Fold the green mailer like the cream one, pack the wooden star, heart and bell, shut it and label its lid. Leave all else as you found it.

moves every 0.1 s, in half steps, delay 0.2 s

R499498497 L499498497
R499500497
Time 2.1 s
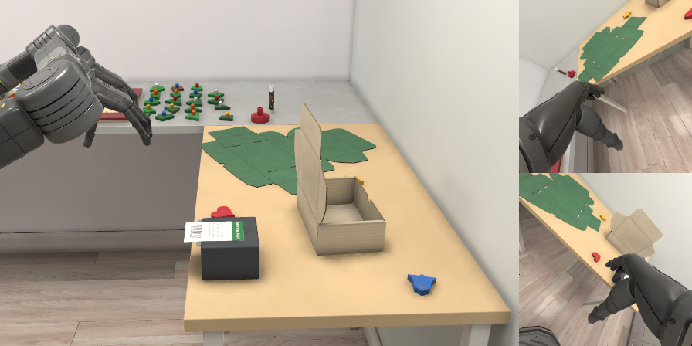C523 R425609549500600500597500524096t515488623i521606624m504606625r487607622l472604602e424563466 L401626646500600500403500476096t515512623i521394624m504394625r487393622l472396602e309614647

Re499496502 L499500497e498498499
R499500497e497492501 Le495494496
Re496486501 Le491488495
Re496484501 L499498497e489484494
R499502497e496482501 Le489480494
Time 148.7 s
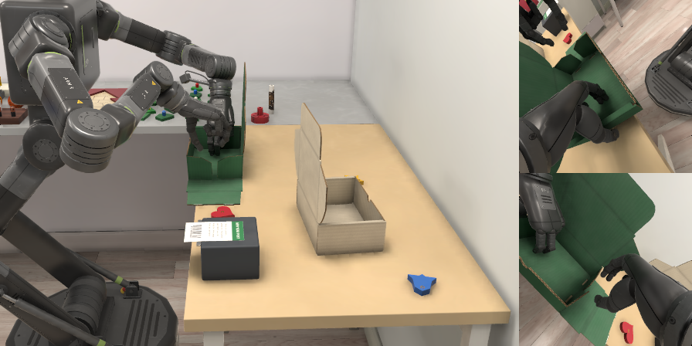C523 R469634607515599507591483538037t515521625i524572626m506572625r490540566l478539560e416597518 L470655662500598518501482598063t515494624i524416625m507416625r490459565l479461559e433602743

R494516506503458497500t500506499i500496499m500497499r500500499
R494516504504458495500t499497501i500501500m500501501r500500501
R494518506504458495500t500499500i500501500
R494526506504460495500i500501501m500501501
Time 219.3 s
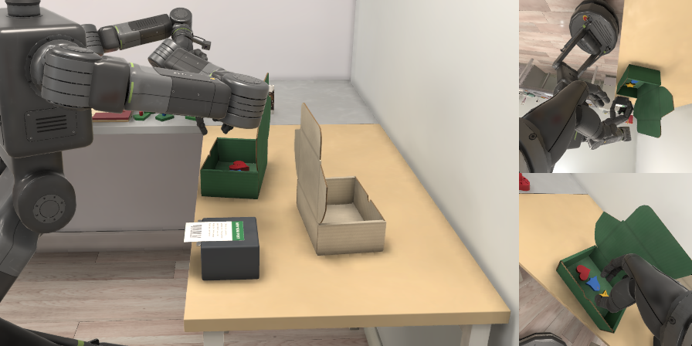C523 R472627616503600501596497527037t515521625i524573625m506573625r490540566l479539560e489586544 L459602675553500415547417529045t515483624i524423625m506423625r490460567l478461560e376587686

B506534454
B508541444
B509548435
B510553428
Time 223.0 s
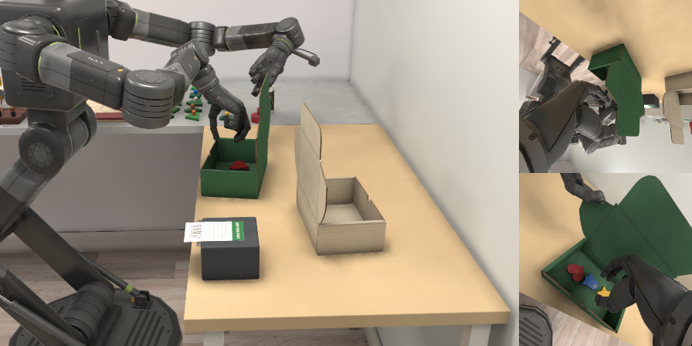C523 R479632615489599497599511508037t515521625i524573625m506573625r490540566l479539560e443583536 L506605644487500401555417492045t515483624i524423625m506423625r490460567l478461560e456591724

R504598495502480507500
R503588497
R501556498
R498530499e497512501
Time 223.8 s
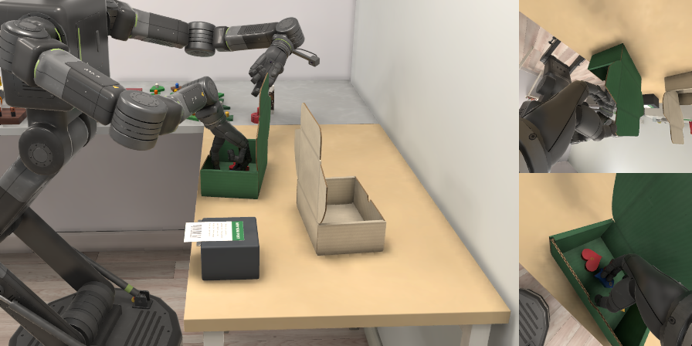C523 R479653614484599495594517530036t515521625i523572625m506571625r490540566l479539560e439593534 L506605644487500401555417492045t515483624i524423625m506423625r490460567l478461560e456591724

Ri501504502m501504501
hold
Ri501505502 L495498484
Ri501506502 L491498457
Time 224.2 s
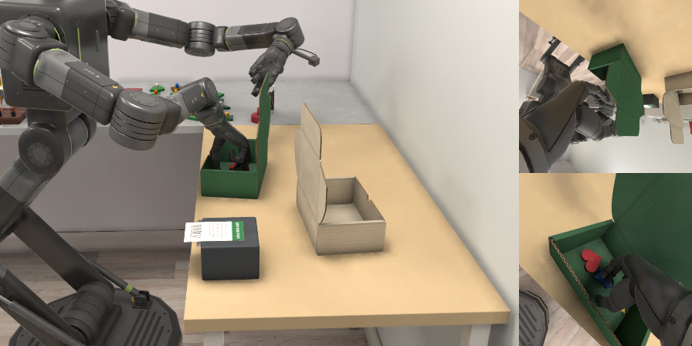C523 R480653614485599496594516530035t515521625i523570624m506571624r490540566l479539560e439593534 L506605644487500401555417493045t515483624i524423625m506423625r490460567l478461560e456591724

Ri501507502m500504502 L488498433499500496500
Ri501508501 L489500429499500491500
L489500444498500480500
Ri502509501m500503501 L491500470497500472500
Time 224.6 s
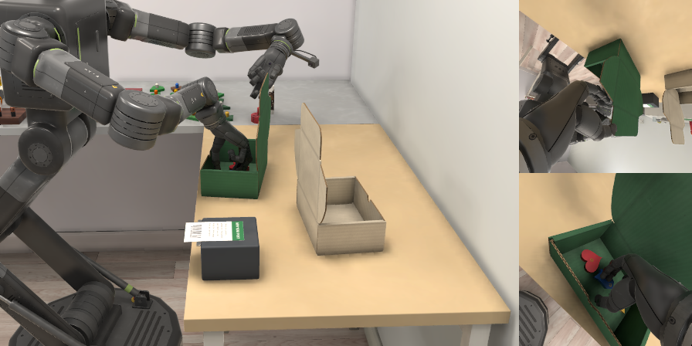C523 R480653614485599496594516530035t515521625i523570625m507573625r490540566l479539560e439593533 L505605638487500401555417493045t515483624i524423625m506423625r490460567l478461560e457592721

L492500493495500463500
Ri502508501 L491500501494500460500
Ri501508501 L491502503494500460500
Ri501508501 L491502501495500463500
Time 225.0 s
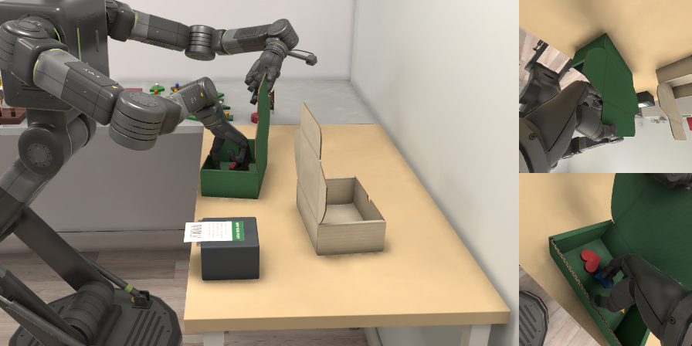C523 R480653614485599496594516530037t515521625i524572625m507573625r490540566l479539560e439593533 L503605631487500401537407495046t516483624i524423625m506423625r490460567l478461560e456594723

L491502501496500467500t498499500
L493502502496500467500t497499500e480502529
Rm500502501 L493504502496500467500t496498500
L494506500496500467500t495498500
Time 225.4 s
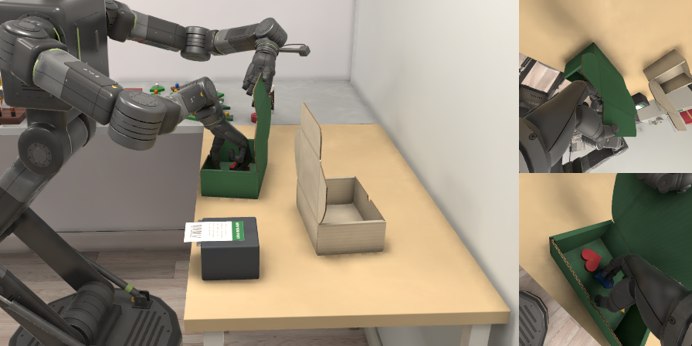C523 R480653614485599496594515530038t515521625i524573625m506574625r490540566l479539560e439593533 L501606631487500401517402497046t518484624i523423625m506423625r490460567l478461560e453596727

Ri500506501 L494506500496500467500t494498499i502500500
L496508501496502467500t493497499
L496508501495502469500t492497499i503499500
Rm500501501 L496510501495502469500i503498500
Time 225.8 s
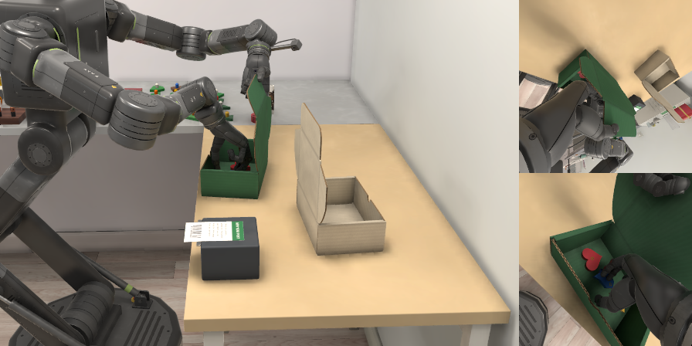C523 R480653614485599496594515530039t515521625i524574625m506574626r490540566l479539560e439593533 L500607631488500401495400501046t519485624i522424625m506423625r490460567l478461560e448597732

Ri501505501 L497510501495500469500t491497499
Ri501504501 L497512501497500470500i503497500
L497516501495502469500t490498499i503496500
L496522501495502465500t490499500
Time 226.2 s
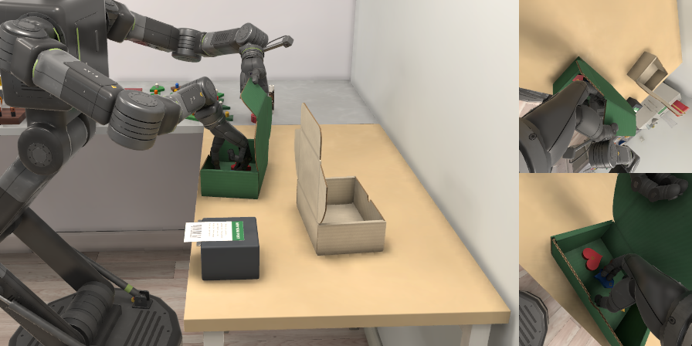C523 R480653614485599496594515530039t515521625i524575626m506574626r490540566l479539560e439593533 L498608631488500401479402503044t518483624i523426625m506423625r490460567l478461560e445599735

Ri500503501m499500500 L496528501495502465500i503495500
L496534501497502470500i503494500
L498536499498502480500t493499499
L500538500500502494500i502494500
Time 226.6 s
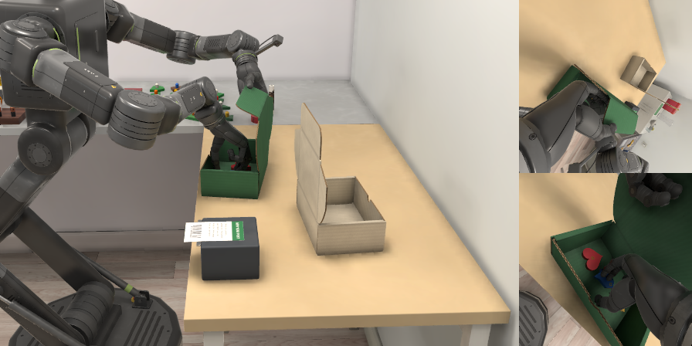C523 R480653614485599496594515530038t515521625i524574626m506574626r490540566l479539560e439593533 L497611632488500401457410505044t514483625i524426625m506423625r490460567l478461560e440602739

R496514494m501499500 L501538498501502504500i501494500
Ri501503500 L503540499501502515500t495498499i500495500
L503538497503502522500t496497499
Ri501502500 L505536497503502528500t498496499i500497500
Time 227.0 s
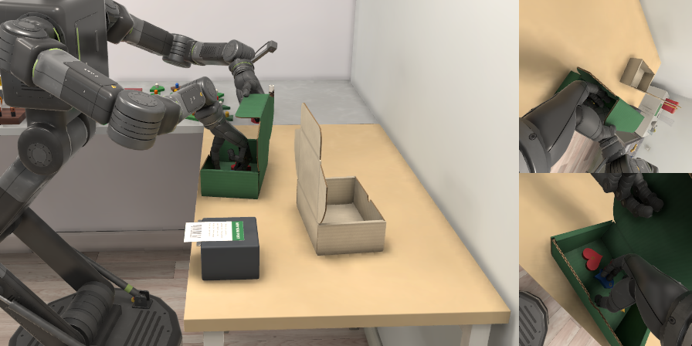C523 R480653614485599496594515530038t515521625i524574626m506574626r490540566l479539560e439593533 L496616632487500401453412506047t512485624i526423625m506423625r490460567l478461560e438604739

L504522499504500520500t501496500i499499500
L503504499501500503500t504491500i499504500m500503500r500500499l500500499
Ri500502501m500501500 L498486499498500487500t505486499i498507500m500505499r500500497l501500497
Ri500502501 L498480499498500480500t505480497i499509499m500507498
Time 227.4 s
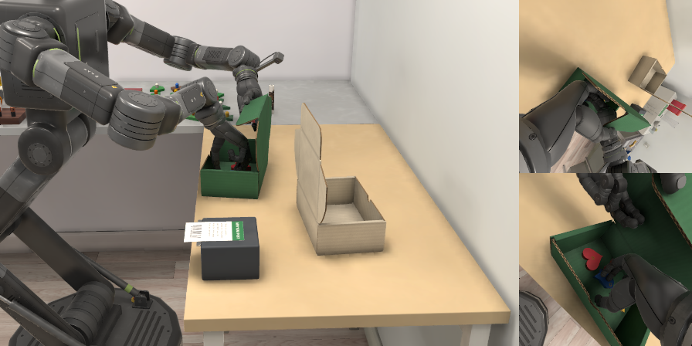C523 R480653614485599496594515530038t515521625i524574625m507573625r490540566l479539560e439593533 L497622632487500401466406505051t510487624i525419625m506423625r490460567l478461560e440605737

L500474500498500480500t502500500i500499500m500498500r500500501l500500501
L503462499499500483500i500497500l500500502
Ri500501501 L506458502499500496500t501507501e509480505
L506462502501500517500t501503500i500499500e519474500
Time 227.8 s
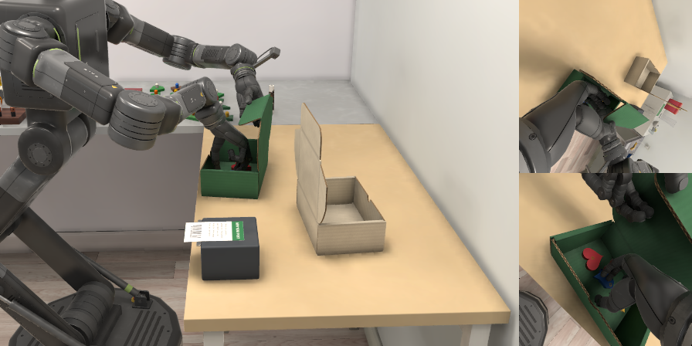C523 R480653614485599496594515530038t515521625i524574625m507573625r490540566l479539560e439593533 L496618631487500401456410506035t515477624i523427625m506428624r490460564l479461558e438605738

L507470504504500533500e526474492
L507472504506500542500t500499500
L508476528505500537500t500498500
L512482567505502531500t500498500
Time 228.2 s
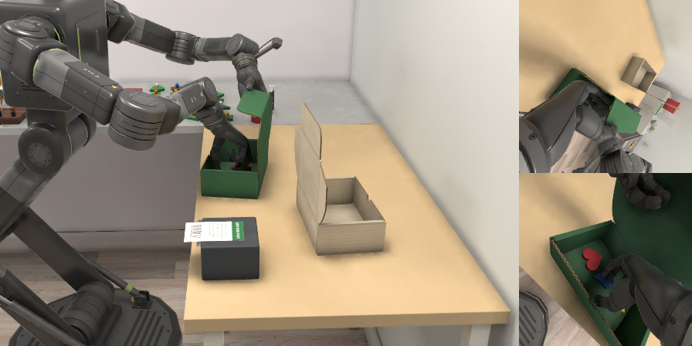C523 R480653614485599496594515530038t515521625i524573626m507573625r490540566l479539560e439593533 L498611632487500401465406505048t516486624i523423625m506424625r490460566l479461559e442600738

L512490580504500520500t499498500
L507492551
Ri500502500 L500498515
hold
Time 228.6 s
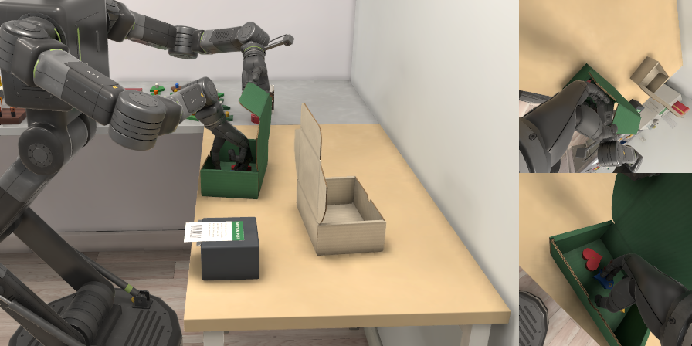C523 R480653614485599496594515530037t515521625i524573626m507573625r490540566l479539560e439593533 L500608644487500401483401502046t515484624i523423625m506424625r490460566l479461559e441596741

hold
Ri500502501 L499498497
hold
L496502513499502491500t500502500i500498500m500497500
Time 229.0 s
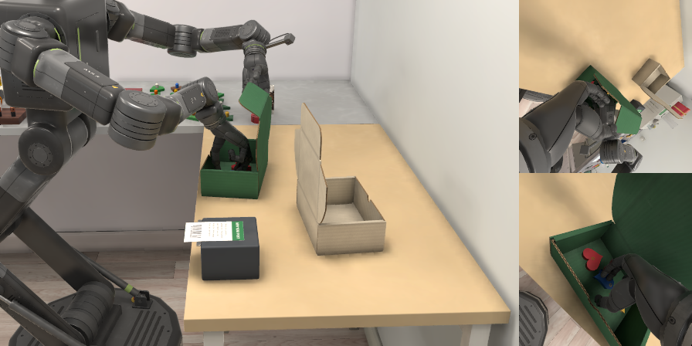C523 R480653614485599496594515530038t515521625i524573625m507573625r490540566l479539560e439593533 L500608644487500401483401502045t515483624i523423625m506424625r490460566l479461559e441596741

L489510541499502477500
Rm499500500 L489516561497502463500
L494522563496502459500
L507524551497502457500
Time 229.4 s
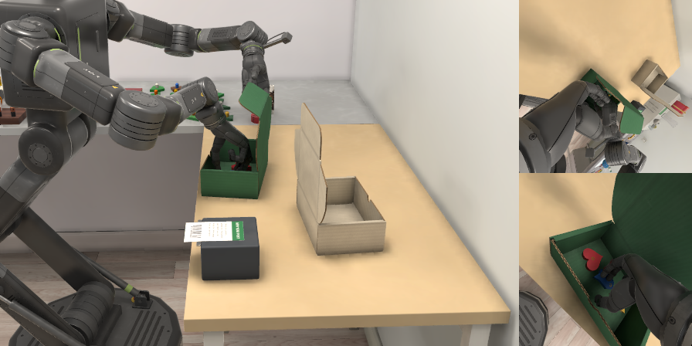C523 R480653614485599496594515530037t515521625i524573625m506573625r490540566l479539560e439593533 L499610651486501401471404503049t515485624i524422625m506421625r490460566l479461559e435596746

L521526534497502457500
Rm501500500 L533526521497500457500
L543526510495500456500
L548526501495500456500
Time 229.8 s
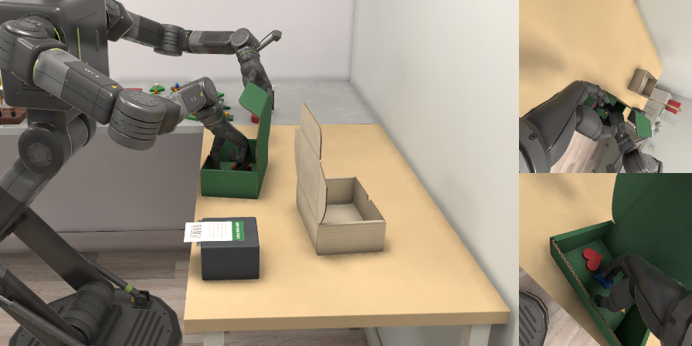C523 R480653614485599496594515530038t515521625i524573625m506573625r490540566l479539560e439593533 L501614658485503401449414505049t515485624i524422625m506421625r490460566l479461559e429597750

L552526494494502458500
L551522491494502458500
L545518491494500458500
Ri500503500 L538514493497500457500
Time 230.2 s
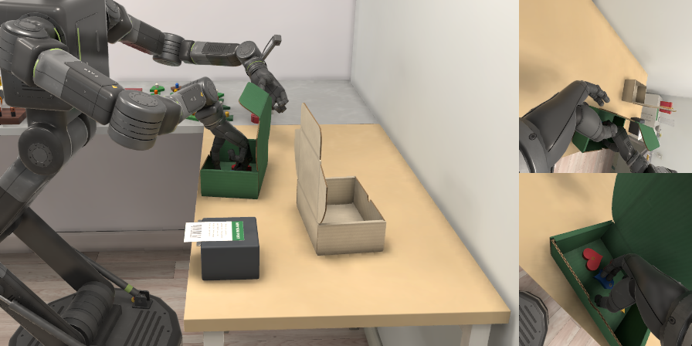C523 R480653614485599496594515530037t515521625i524573625m507573625r490540566l479539560e439593533 L511620659485503401425434509049t515485624i524422625m506421625r490460566l479461559e429607744

L530512497497500457500
L526510498497502457500
Ri500502501 L519508500495502456500
L515504500495502456500
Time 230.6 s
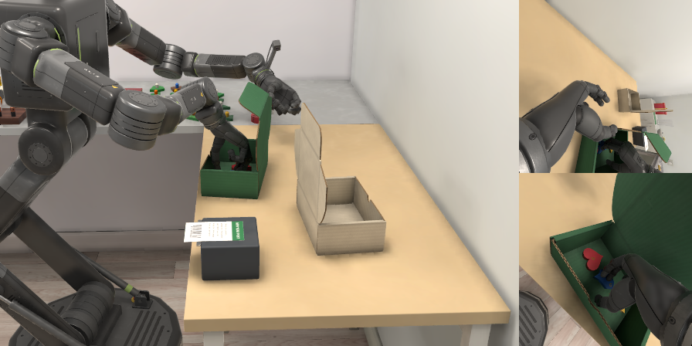C523 R480653614485599496594515530038t515521625i524573625m507573625r490540566l479539560e439593533 L517622658486505401411455511049t515485624i524422625m506421625r490460566l479461559e430613740

L510504501495500456500e492538466
L508502494496500459500
L502502482496502459500
Rm499500501 L495498463496502467500
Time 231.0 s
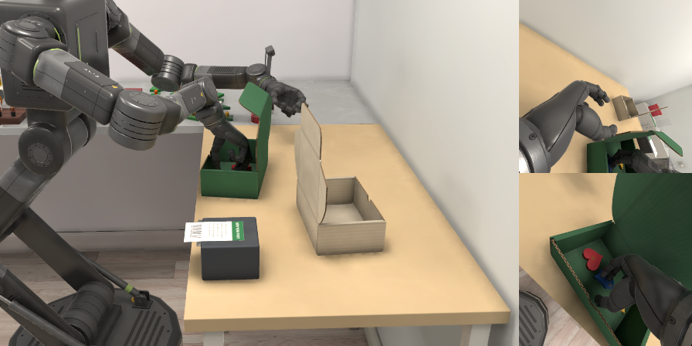C523 R480653614485599496594515530038t515521625i524573625m507573625r490540566l479539560e439593533 L521624659486506401402485513049t515485624i524422625m506421625r490460566l479461559e428622731

L485500443498502480500
L472496445
L455498469
L446498491
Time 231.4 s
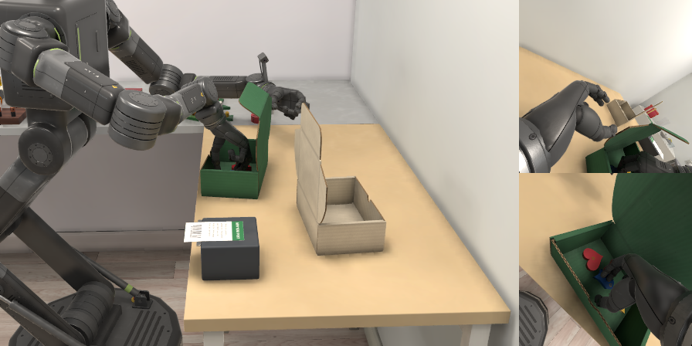C523 R480653614485599496594515530037t515521625i524573625m506573625r490540566l479539560e439593533 L519624652486507401401500514049t515485624i524422625m506421625r490460566l479461559e428627725

Ri500503501m500501500 L442498492
L443498480
Rm501501500 L448498466e472502521
L455498456t501500500m500501500
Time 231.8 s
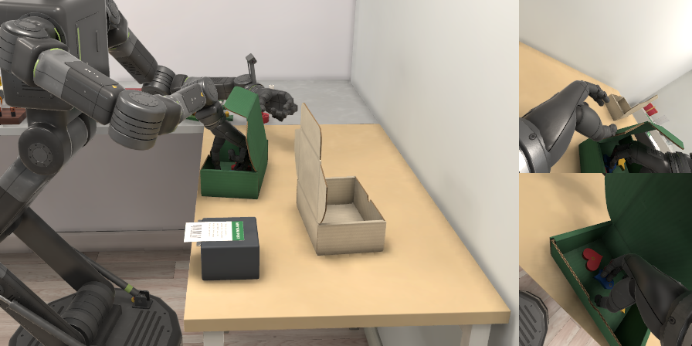C523 R480653614485599496594515530037t515521625i523573625m506573625r490540566l479539560e439593533 L509624648486507401401500514047t515483624i524422625m506421625r490460566l479461559e420629729

L464498449t501496500i500502500m500502500r500500499
Rm500502501 L473498447t501493499i500505499m500504499r500500497l500499498
Ri501506502m500502501 L482500446t501491498i500507499m500506499l501500497
L490500453t500495500i500505500r500500497l501500497
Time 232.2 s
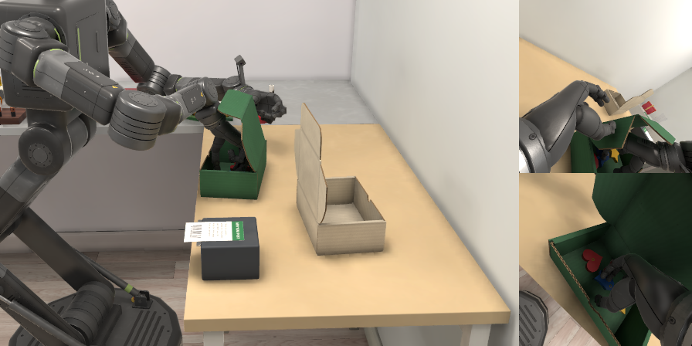C523 R480653614485599496594516530036t515521625i523570625m506572625r490540566l479539560e439593533 L502624642486507401401500514039t516477624i524423625m506422625r490460566l479461559e418629731

Ri501508502 L498500460t499496500i500505500m500505500r500500497l501499498
Ri502508501m500503501 L505502466t499500501r500500497l500500498
Ri502509501 L514502469t499497500i500505500m500504500r500500497l500500498
Ri502509501 L519500473t499496499i500504499m500504499r500500497l500500498
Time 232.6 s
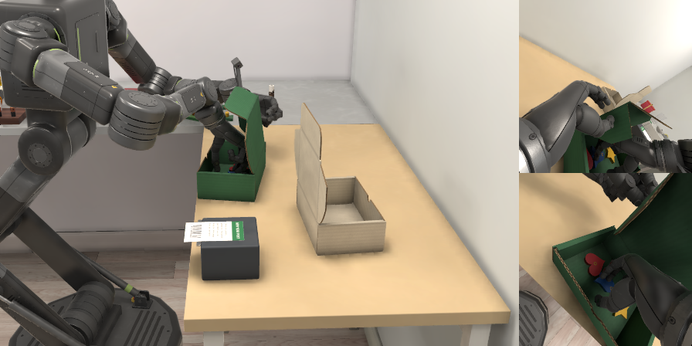C523 R480653614485599496594516530036t515521625i523570626m506573625r490540566l479539560e439593533 L501624635486507401401500514022t517467622i524430625m506429624r490460562l479460556e419629729

L523500476t499499500i500502500m500503500r500499497l500499498
Ri501508501 L517500480t499502501r499499499
Ri501508501m500502500 L511502487r499498500l500499500
Lt499501501i500501500l500500501
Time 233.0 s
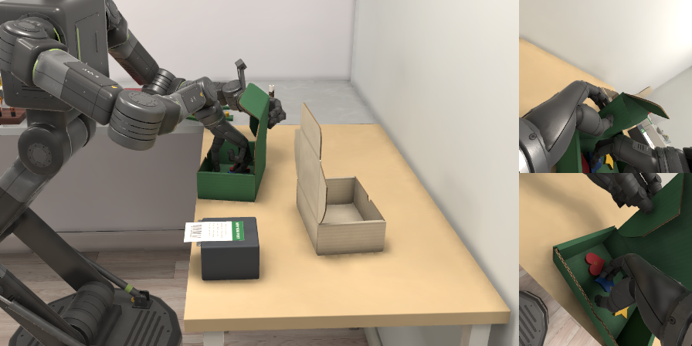C523 R480653614485599496594515530037t515521625i524572626m506573626r490540566l479539560e439593533 L504624631486506401401500514017t516465622i524434624m506433624r490459558l479460553e423630725

Lm500501500r500499501
Ri501508500 L502500494t499499500i500501500r500500501
Rm501500500 Li500501500l501500501
Lm500501500
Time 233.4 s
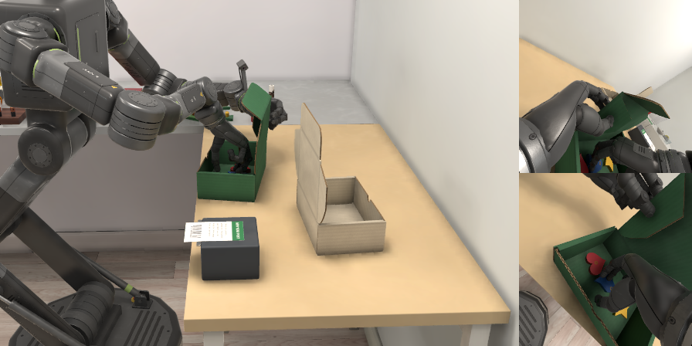C523 R480653614485599496594515530038t515521625i524573626m506575625r490540566l479539560e439593533 L505624630486506401401500514017t516466623i524435624m506434624r490458559l478460554e424630725

Rm500500501 Li500501500
Rm500500501
Lt499499500
Ri501505502
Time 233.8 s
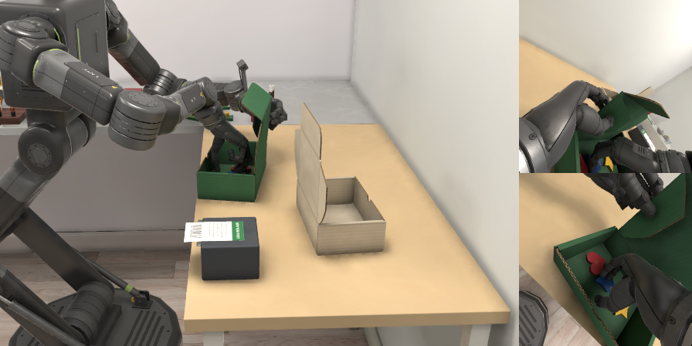C523 R480653614485599496594515530039t515521625i524575625m507573625r490540566l479539560e439593533 L505624630486507401401500514016t516466622i523436624m506435624r490458560l479460554e424630724

Ri500504502 Lr500500501
R497510497499502504500 Li500501500l500500501
R501508498497504503500i501504501m499500500 Lm500501500r500500502
R504506493 Lt500499500l500501501
R507506485i501504501 Lr500501501
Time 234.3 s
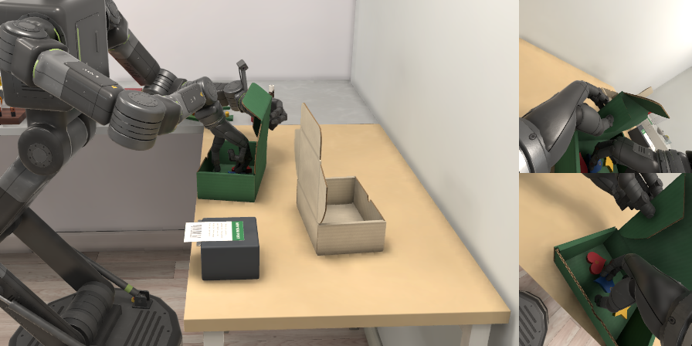C523 R480653614485599496594515530038t515521625i524575626m507574626r490540566l479539560e439593533 L505624630486507401401500514015t516465622i524436625m506435624r490458560l479460555e424630724

R511506480499502504500i500505500
R511504480t500503500i499500500m500497500 Lt499498500i500502500
R509494486499500504500t500505499i499496499m500497499l500500499
R502480501499496502500t500510498i499492499m500495498r500500498l500500498 Lm500501500
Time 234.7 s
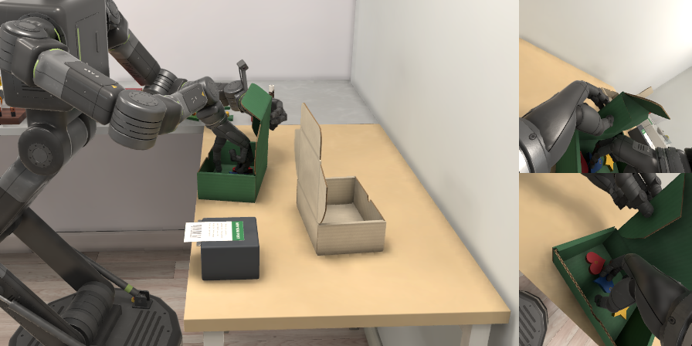C523 R481653612484599496595516528038t515521625i524574626m506573626r490540566l479539560e438593533 L505624630486507401401500514015t516466623i524435625m506436624r490459562l478461556e424630724

R504478527499494502500t501517496i499489498m500492497r500500497l501500497 Lt499497499l501500501
R505484550498492499500t501516496i499490498m500492498r500500497 Li499503499
R508498561498490499500t499495502i501501501m501501502r500500502l500500501
R509506557500490500500t499490503m500502502l500500502e525502548
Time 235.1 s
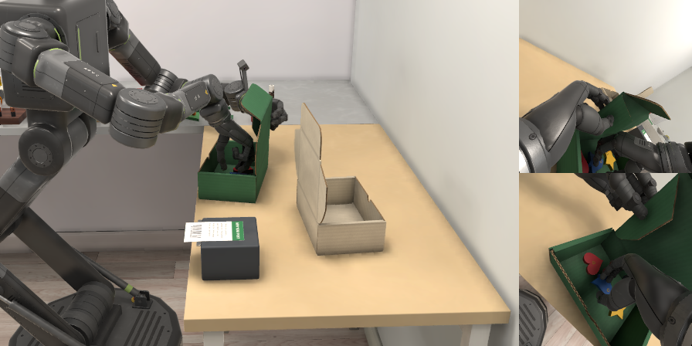C523 R483650614483598495594517531015t516535622i523564624m506566623r490540564l479539558e441591536 L505624629486507401401500514015t516466623i524436625m506436624r490459562l479461556e424630724

R509514538t500497502i500501501m500500501r500501501l500500501
R505516518t500499501i500499500m500498500r500500501l500500501 Lt499496500m500501500
R501514503t500504499i500497499 Lt499495499m500502499l500500499
R497512497501498498500t500498500i501500500 Li500503499
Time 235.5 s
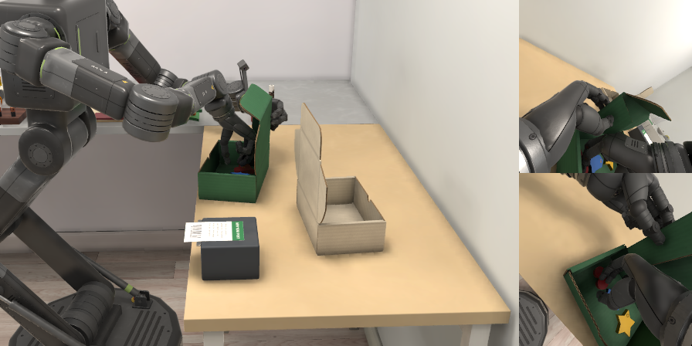C523 R484652624483598494592518535019t515531624i523565625m506565625r490540565l479539559e444592543 L505624630486507401401500514015t516466623i523436625m506436624r490459562l479461557e424630724

R489506494501496498500i500501500 Lt500495498i500504499m500503499
R480504491500492500500i500502501 Lt500494498r500499499
R473504487499486502500 Lt500493498i499505499l500499499
R469504486499482502500i500502501 Lt500492498
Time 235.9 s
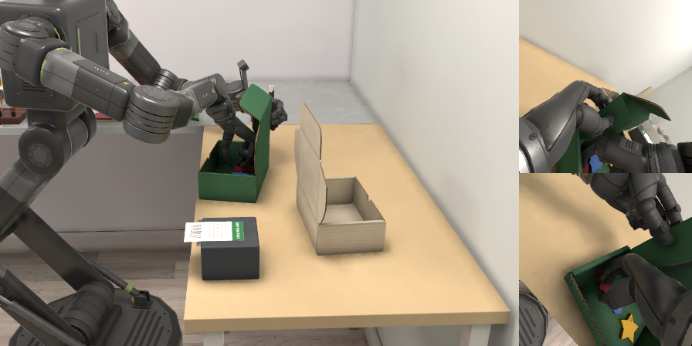C523 R484653624484599494592517537018t515531624i524563625m506564625r490540566l478539560e444593543 L505624629486507401401500514013t516465623i524436625m506436624r490460562l479461556e424630724

R469504484499478502500 Lt500491497i499505499m500504499r500500499
R471506484499480502500i500502501 Lt500490497i499506499
R481510488499486502500 Lt500489496i499507498m500505498r500500499l501500499
R492510493 Lt501488496i499507498m500505498
